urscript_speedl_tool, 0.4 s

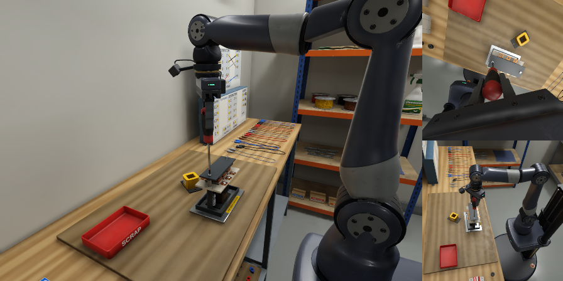R -10 169 586, 0 100 0, -18 0 98, 33. Base. Camera 489, 0 36 93, 100 1 0

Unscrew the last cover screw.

speedl(in_tool([0.000, -0.005, 0.014, -0.01, 0.02, -1.60]), a=5)
rq_move(255)
set_base([0.000, 0.000, 0.000])
